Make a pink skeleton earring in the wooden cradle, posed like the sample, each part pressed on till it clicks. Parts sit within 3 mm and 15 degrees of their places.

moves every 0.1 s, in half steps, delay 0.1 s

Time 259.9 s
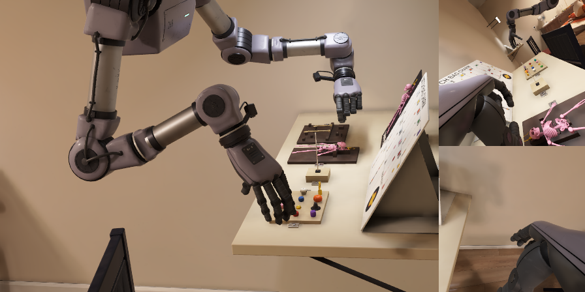C518 R511639577498597524569519430096t515488623i526605624m505606625r484606622l460602603e423616606 L576653739498595468508532594015t515474609i523433609m505457574r489460565l473463559e505596775

hold
L498500499
hold
Lt500499500
Lt513493503i501491505m500500506r500501502
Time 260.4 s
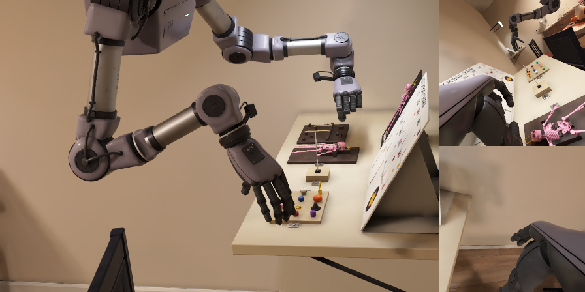C518 R511639577498597524569519430096t515488623i526605624m505606625r484606622l460602603e423616606 L576652739497594466508534594015t515474609i523433609m505457574r489460565l473463559e505595776

Lt534477500i503466509m500490531r500501516l500500506
Lt546458489i505443500m500447551r499475548l499491530
Lt535445474i506442486m500403528r494423546l491454543
Lt505444466i504464483m500404493r492403516l485425524
Lt492463475i502485489r493427486l486431498
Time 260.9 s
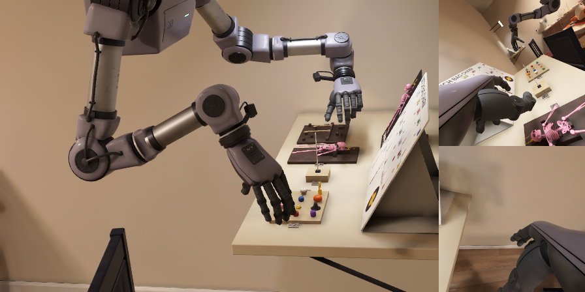C518 R511639577498597524569519430096t515488623i526605624m505606625r484606622l460602603e423616606 L576652739497594466508534594029t566434600i528376612m505404627r487433616l471452593e505595775

Li501494494m500488491
Lt495499500i499508508m500508506r499491492
Lt497514509i496537524m500548521r502518512l501503501
Lt490528513i492571526m500589499r507570514l508538513
Lt478540509i493575513m500587466r508595480l515572494
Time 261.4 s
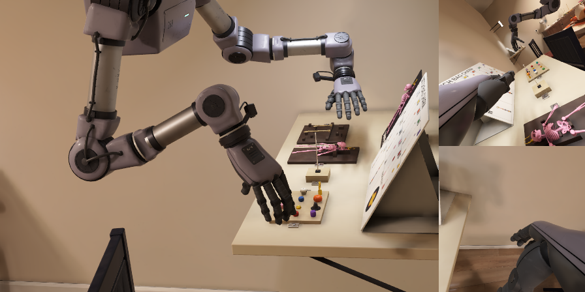C518 R511639577498597524569519430096t515488623i526605624m505606625r484606622l460602603e423616606 L576652739497594466508534594016t557402579i528374613m505368618r481364605l457384592e505595775

Lt468541498i495554500m500552450r506572453l514568470
Lt475531493r502528454l507537461
Lt486517496
Lt493503494i500503499m500501497r500500492l500501492
L500504500t497502497l500500495
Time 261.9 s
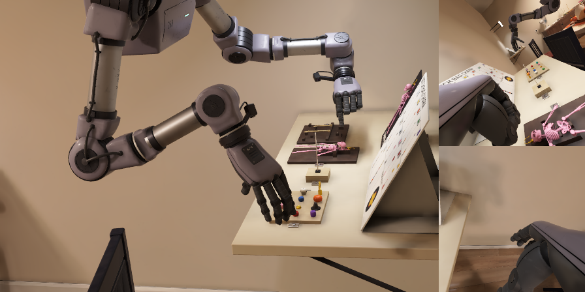C518 R511639577498597524569519430096t515488623i526605624m505606625r484606622l460602603e423616606 L576652739497594466508534594000t524454583i521451625m505456576r489460569l473463565e505595775

L500522500m500500499l500500495
L500542500
L501542498l500500499
L501532498
L500518500
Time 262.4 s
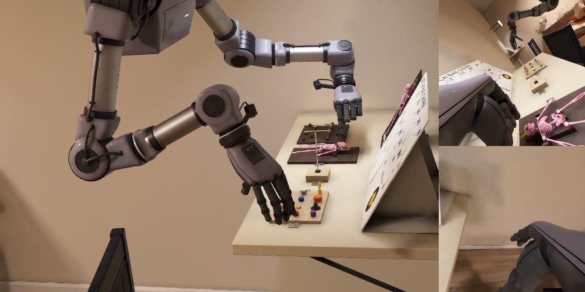C518 R511639576498597524568519430096t515488623i526605624m505606625r484606622l460602603e423616606 L576659739497594466508534594000t521456580i520452625m505457574r489460566l473463559e507598771

hold
L499502502
hold
hold
L501506498
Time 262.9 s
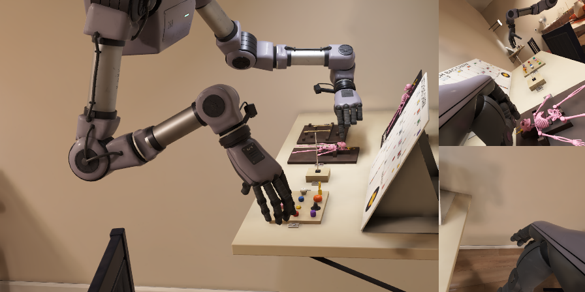C518 R511639577498597524569519430096t515488623i526605624m505606625r484606622l460602603e423616606 L576662739497594466508534594000t521456580i520452625m505457574r489460566l473463560e508599770

L501512498
L500514500
L500512500
L496512499
L494516498
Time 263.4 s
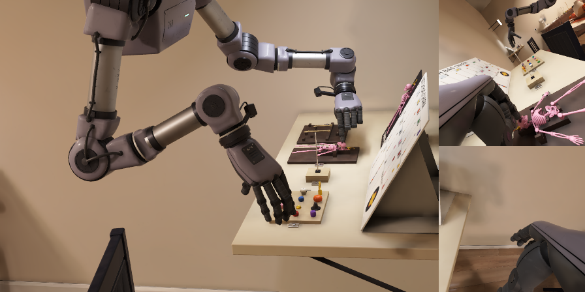C518 R511639577498597524569519430096t515488623i526605624m505606625r484606622l460602603e423616606 L576665739497594466508534594000t521456580i520452625m505457574r489460566l473463560e509599768

L492518499i500502499
L489520501
L489520501i500502500
L491518501501500503500
hold
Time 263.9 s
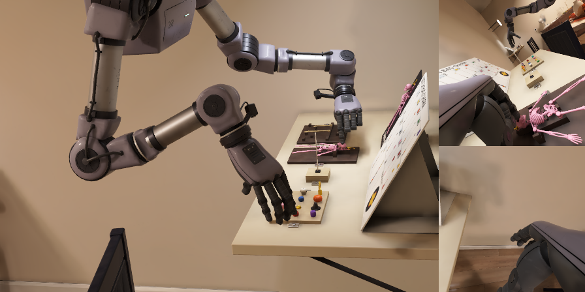C518 R512639577498597524569519430096t515488623i526605624m505606625r484606622l460602603e423616606 L576666738498594466508535593000t521456580i520452624m505457574r489460566l473463560e508600767

hold
L494512500i500502499
L496504501
L499496502
L501490503i500502500
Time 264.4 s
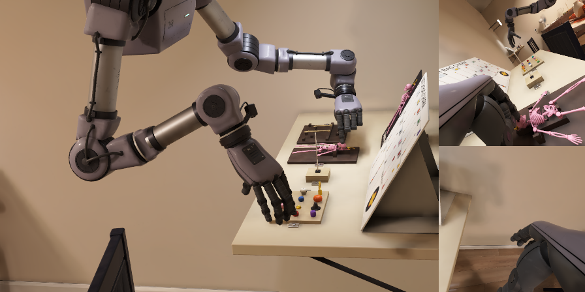C518 R512639577498597524569519430096t515488623i526605624m505606625r484606622l460602603e423616606 L576666738497594466508534594000t521456580i520453624m505457574r489460566l473463560e509600767

L502480501
L502472501
L500466500i500499501
L500460500
L500460500
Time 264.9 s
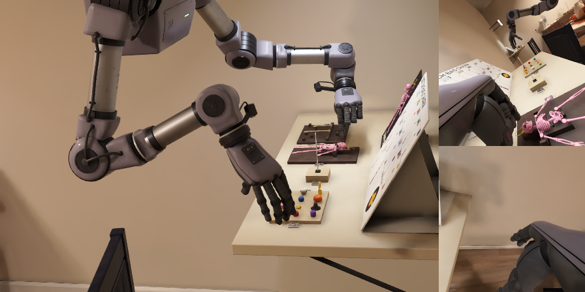C518 R511639577498597524569519430096t515488623i526605624m505606625r484606622l460602603e423616606 L576660739497594466508534594000t521456580i520454624m505457574r489460566l473463560e507598771

L500466500
L500480500
hold
hold
hold
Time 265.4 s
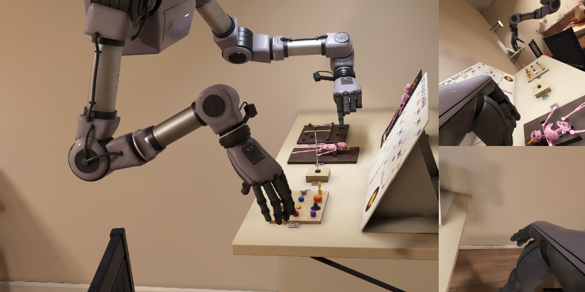C518 R511639577498597524569519430096t515488623i526605624m505606625r484606622l460602603e423616606 L576652739497594466508534594000t521456580i520454624m505457574r489460566l473463560e506595775

L486468504
L467438510
L441434520
L419444524498500499500
L413458522
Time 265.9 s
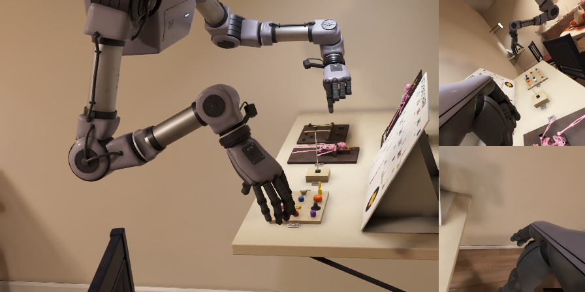C518 R511639577498597524569519430096t515488623i526605624m505606625r484606622l460602603e423616606 L567641741497594467508534594000t521456580i520454624m505457574r489460566l473463560e499586788

L422472519
L438482515
L456488513
L475494506
hold
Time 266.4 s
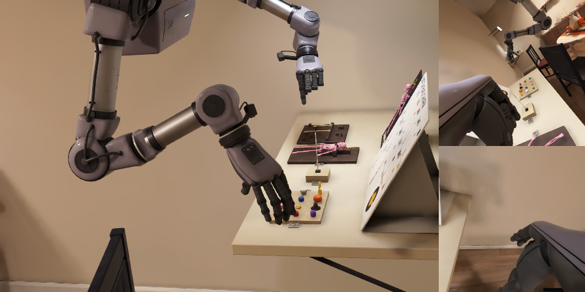C518 R511639577498597524569519430096t515488623i526605624m505606625r484606622l460602603e423616606 L550635746497594466508534594000t521456580i520454624m505457574r489460566l473463560e498548805

hold
hold
hold
hold
hold
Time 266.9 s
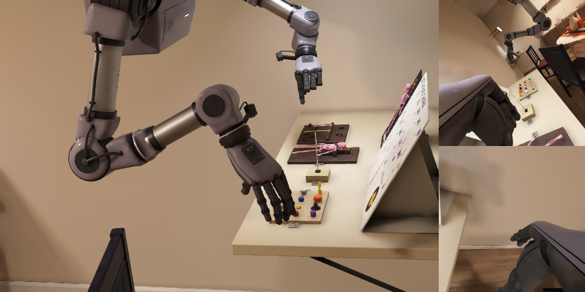C518 R511639577498597524569519430096t515488623i526605624m505606625r484606622l460602603e423616606 L550635746497594466508534594000t521456580i520454624m505457574r489460566l473463560e499546805

hold
hold
hold
hold
hold
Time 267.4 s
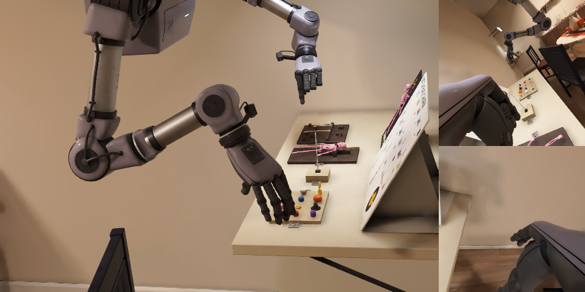C518 R511639577498597524569519430096t515488623i526605624m505606625r484606622l460602603e423616606 L550635746497594466508534594000t521456580i520454624m505457574r489460566l473463560e499546805

done
